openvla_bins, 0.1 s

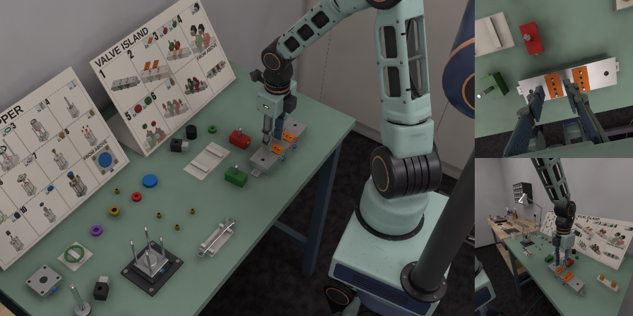R 97 -53 1446, 0 67 74, 58 -60 55, 41. Base. Camera 1115, 0 -66 -75

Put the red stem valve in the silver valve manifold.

116 117 125 128 127 127 86 128 128 128
